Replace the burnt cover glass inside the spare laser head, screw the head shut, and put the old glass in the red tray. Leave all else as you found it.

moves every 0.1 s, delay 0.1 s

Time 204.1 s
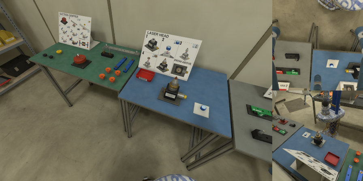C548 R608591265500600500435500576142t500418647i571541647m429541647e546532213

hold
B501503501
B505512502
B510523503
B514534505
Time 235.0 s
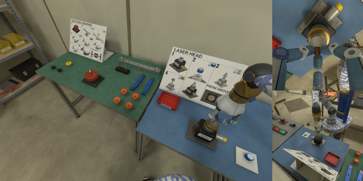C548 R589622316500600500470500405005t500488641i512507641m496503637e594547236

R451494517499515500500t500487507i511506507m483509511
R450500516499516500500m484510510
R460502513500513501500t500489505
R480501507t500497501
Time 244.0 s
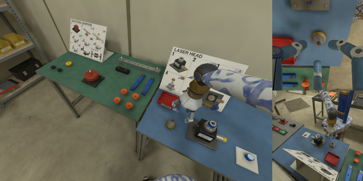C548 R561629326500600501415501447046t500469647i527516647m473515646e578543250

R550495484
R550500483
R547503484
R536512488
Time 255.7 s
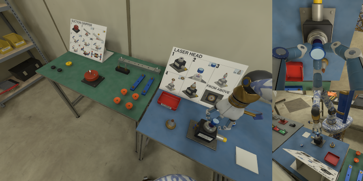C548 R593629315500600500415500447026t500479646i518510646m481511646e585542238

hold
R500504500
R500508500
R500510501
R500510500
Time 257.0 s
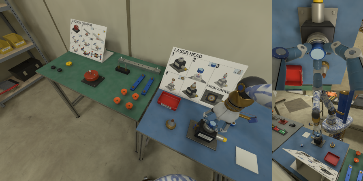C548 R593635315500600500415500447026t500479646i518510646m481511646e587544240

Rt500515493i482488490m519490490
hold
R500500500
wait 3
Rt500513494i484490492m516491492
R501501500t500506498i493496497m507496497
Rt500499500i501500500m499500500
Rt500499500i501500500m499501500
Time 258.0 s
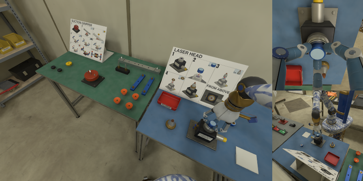C548 R593635315500600500415500447027t500479646i518510646m480511646e587544240

Rt500498500i502501500m499501500
Rt500498500i502501500m499501500
R500499500t500496499i505503500m496503500
R500496500t500491500i511506501m490506501
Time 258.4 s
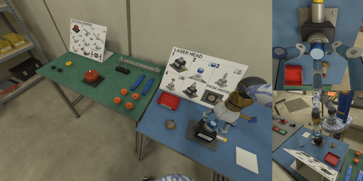C548 R593635315500600500415500447031t500476647i519511646m479511646e587544240

R500492500i510506501
R498488500t500494501m495503501
R489484503t500497500i502501500
R477481508
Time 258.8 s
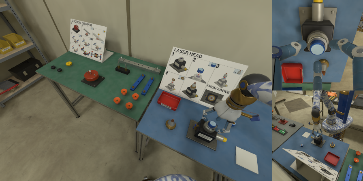C548 R592631315500600500415500447051t500467647i529517647m471517647e586543239

R464485512
R456491514
R452496516
R451500516
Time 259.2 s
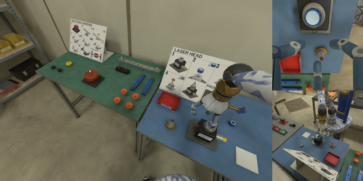C548 R576626321500600500415500447052t500466646i529517646m471517647e580541242

R452507516
R455515515
R465527511
R476535507
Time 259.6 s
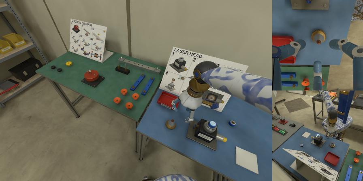C548 R557630328500600500415500447052t500466646i529517646m471517647e577543252

R487532504
R495524502500499500500
R500513500
hold
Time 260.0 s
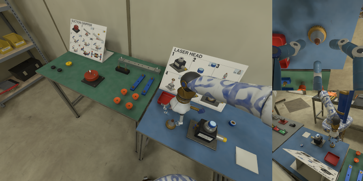C548 R552643329500600499416500446052t500466646i529517646m471517647e578547260

hold
hold
R500509500
R501520500
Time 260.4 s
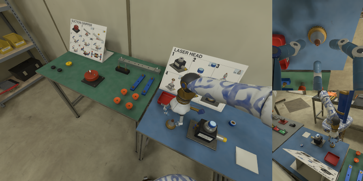C548 R552643329500600500416500446052t500466646i529517646m471517647e578547260

R501528500
R500530500
R500527500
R500521500
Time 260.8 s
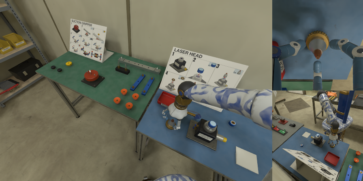C548 R552655329500600500416500446052t500466646i529517646m471517647e580551265

R500512499
hold
hold
hold
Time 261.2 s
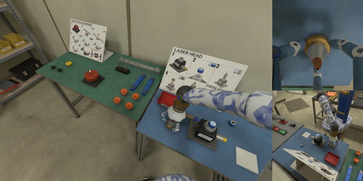C548 R552660329500600500416500446052t500466646i529517646m471517647e581553268

hold
Rt500502500i498499500m503498499
Rt500508500i493496500m508495499
R500500500500501500500t500506500i495497500m505498499
Rt500506498i492495497m509495497
Rt500501500i499500500m501500500
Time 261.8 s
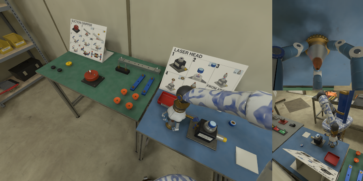C548 R552660329500600500416500446040t500472646i524514646m476514646e580553268

Rt500504501i497498501m499501501
Rt500505499i493496498m507496498
Rt500514494i482490491m519489491
Rt500515493i481489490m520488490
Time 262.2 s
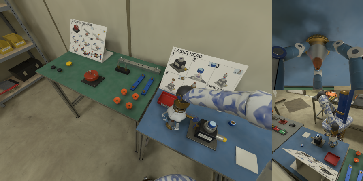C548 R552660329500600500415500447035t500474646i522512646m477513646e580553268

hold
R500499500
hold
Ri483490491
hold
Rt500515493i482489490m519489490
Ri481489490m520488489
R500498500
R500496500
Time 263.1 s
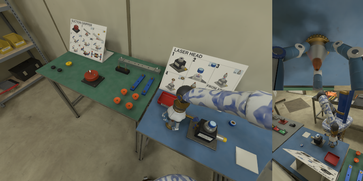C548 R552660329500600500415500447033t500475645i521512645m478513646e580553268

R500493500
R500489500500499500500
R500478500500495500500t500516493i480488489m521487489
R500465500500490500500t500518492i478487488m522486488
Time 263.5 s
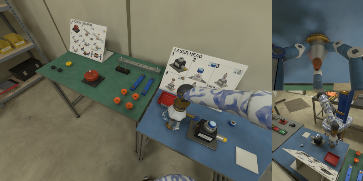C548 R552657329500600500416500446033t500475645i521512645m479513646e580552266

R501453499500486500500t500520490i476486485m525485485
R504446498500483500500i475486485e502489478
R512445496500482501500e505490476
R521450494500482501500
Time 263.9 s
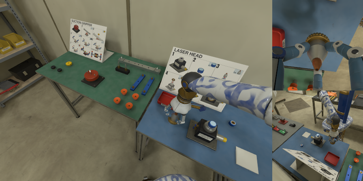C548 R553638329500600500428501431033t500475645i521512645m479513645e580547258

R533460490500482500500
R543471486500482500500
R550484483499482500500
R553494482499482500500
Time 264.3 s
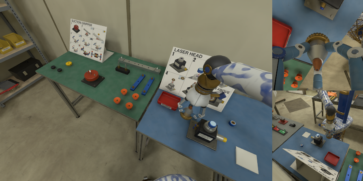C548 R566621325500600501449501414033t500476645i520512645m479513645e583543246

R552498483500483500500
R548500483500484500500
R536505487500487499500
R522510493500491499500
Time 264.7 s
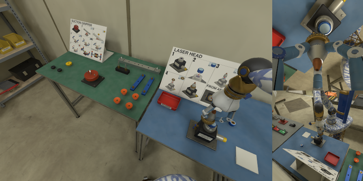C548 R587620317499600501472500404033t500476645i520512645m479513645e592546237

R509507497m525484484
hold
R500499500
hold
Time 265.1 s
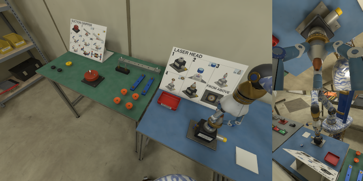C548 R593622315500600500480500402033t500476645i520512645m479513645e595548235

hold
R500500500500499500500
R500503500
R500508500
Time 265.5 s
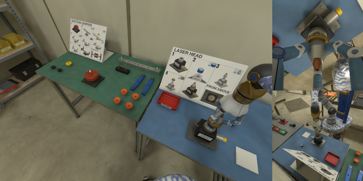C548 R593623315500600500481500402033t500476645i520512645m479513645e595548235

R500510500
R500509500i476485486
R500508500
R500507500
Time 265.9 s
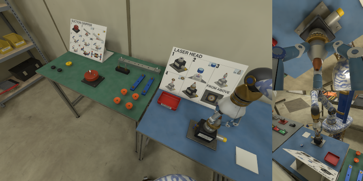C548 R593627315500600500481500402033t500476645i520512645m479513645e596549236

R500506500
R500505500
R500504500
R500503500
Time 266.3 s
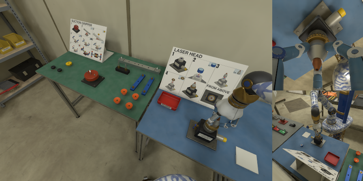C548 R593630315500600500481500402033t500475645i521511645m479513645e597549236

R500502500
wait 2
R500500500t500511496i487492494m513491494
Rt500501500i499500500m501500500
Rt500499500i501500500m499500500
Rt500499500i501501500m499501500
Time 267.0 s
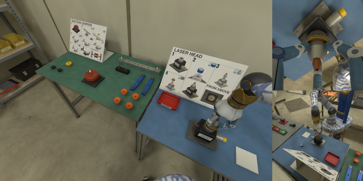C548 R593631315500600500481500402035t500474646i522512646m478513646e597549237

Rt500498500i501501500m499501500
Rt500498500i502501500m498501500
Rt500490500i509505500m492505500
R500501500500499500500t500485501i514508501m487507501
R499504500500496500500
R499508500500493500500
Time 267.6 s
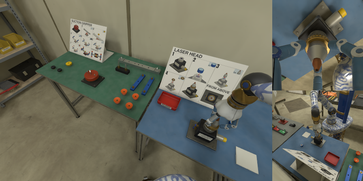C548 R593631315500600500481500402053t500464646i529517646m470518646e597550237

R499512500500493500500i504502500m496502500
R499513500500495500500t500499500
R500508499i501501500
hold
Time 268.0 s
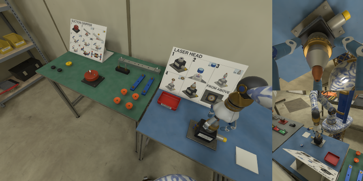C548 R593636315500600500490500400070t500457647i537521647m463521647e599552238

R500500500
hold
Rt500503500i498499500m502499500
R500500500500502500500t500509500i493496500m507496500
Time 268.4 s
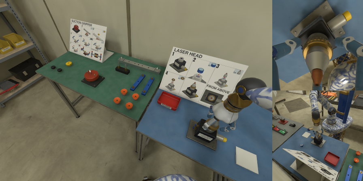C548 R593636315500600500491500400070t500457647i537521647m462522647e600552238

R500500500500505500500t500512500i490494500m510494500
R500500501500506500500t500504499i495497499m505497499
R500499500500506500500t500512496i485491495m515491495
R500499500500506500500t500522492i473485488m526485488
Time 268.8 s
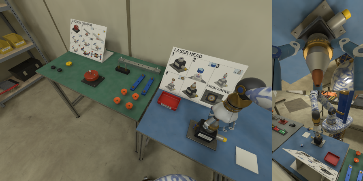C548 R593636315500600500484500401056t500464647i532518647m469518647e599551238

R500499500500506499500t500528488i466481482m532480482
R500499500500505500500m531481483
R500500500500507500500t500526489m531480483
R500500500500518500500
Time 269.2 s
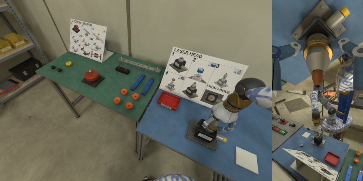C548 R593637315500600500476500403052t500467646i530517646m471518646e598550238

R500500500499529500500
R500500500499541500500m530479483
R500500500500551500500
R500500500500555500500
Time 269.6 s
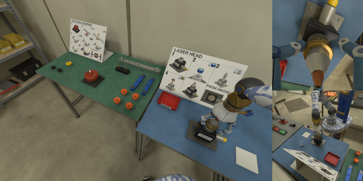C548 R593637315500600500433500426052t500467646i530517646m471518646e593547239

R500499500500555500500
R499499500499555500500
R499500500499556500500
R499500501500556500500
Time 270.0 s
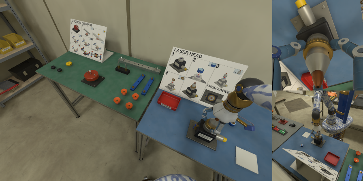C548 R593637315500600500400500500052t500467646i530516646m471518646e584543241

R500499501500555500500e489496504
R500499501499555500500i467483482
R500500501499555500500
R500499501500555500500m529478483
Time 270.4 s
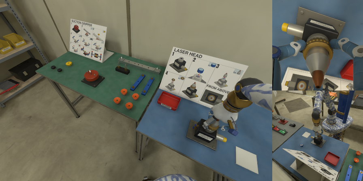C548 R593637315500600500432501574052t500467646i530516646m471518645e578541243

R500499501500556500500
R500499501500556500500
R500499501500555500500
R500499501500555500500i467484483m530479484
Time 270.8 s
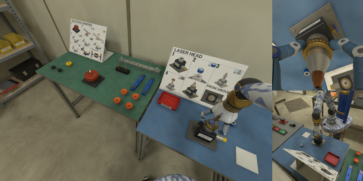C548 R593637315500600500509500600052t500466646i529516646m471517645e573539245

R500499501500555500500
R500499501500556500500
R501499500500556500500
R501499500500555500500
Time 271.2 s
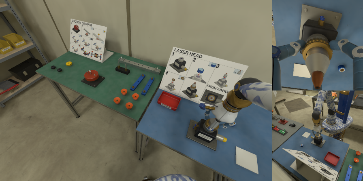C548 R593637315500600500579500561052t500466646i528517646m469516646e570539247

R501499500500555500500
R500499500500556500500i469483483m532480483
R500499500500556500500e497500500
R500499500500555500500
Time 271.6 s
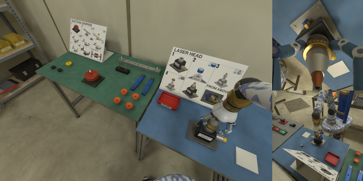C548 R593637315500600500598500483052t500466646i528517646m469517646e567538248

R500499500500555500500
R500499500500556499500
R500499500500556499500i470482483
R500499500500555500500
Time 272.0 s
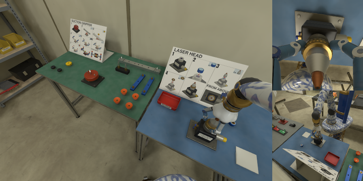C548 R593637315500600500554500416052t500466646i528517646m470517646e565538249

R500499500500554500500
R500499500500547499500
R499499500500536499500
R499499501500520500500
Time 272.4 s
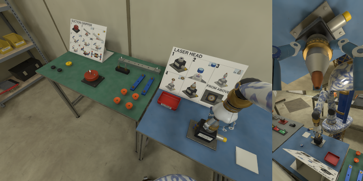C548 R593637315500600500483500401052t500466646i529517646m470517646e563538249

hold
hold
R500500500500500500500
hold
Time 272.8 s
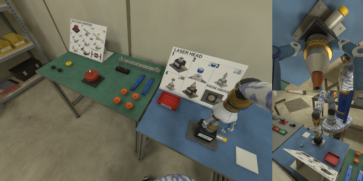C548 R593637315500600500472500404052t500467646i529517646m470517646e563538250

hold
hold
R500500500500500500500
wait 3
Rt500525490i471483484m530480484
R500499501t500512496i485491494m515489494
Rt500499500i500500501m500500501
R499499501500500499500i501500500m499500500
Rt500498500i501500500m499500500
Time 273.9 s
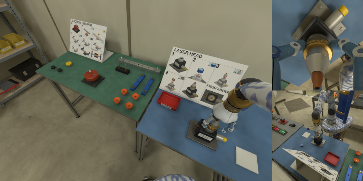C548 R593637315499600500472500404053t500466646i530517646m469518646e563538250

Rt500498500i501500500m499500500
R500500500500498500500t500497500i501501500m498501500
R500500500500486500500t500494500i506503500m494503500
R500500500500472500500i507504500
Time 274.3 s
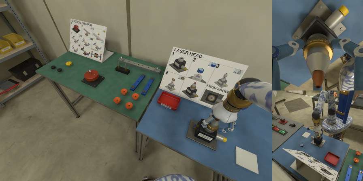C548 R593636315500600500473500404058t500463646i532519646m468519646e563538249

R500500500500458500500t500496501i505503500
R500499500500448500500t500498501
R500499500500444500500
R500500500500444500500t500499500
